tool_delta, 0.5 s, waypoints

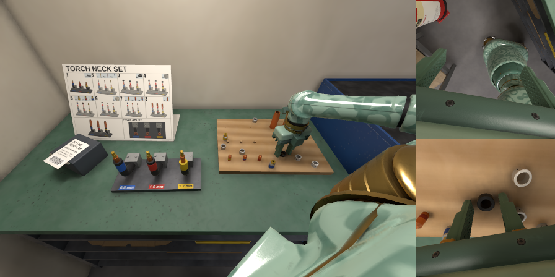R 282 481 425, 1 100 0, 97 -1 25, 38. L -409 216 -46, 0 100 0, 77 0 64, 110. Base. Head -40 44. Camera 514, 0 69 72, 100 0 0

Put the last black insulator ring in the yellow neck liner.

R499500501500500500462 L500500500 B500500500
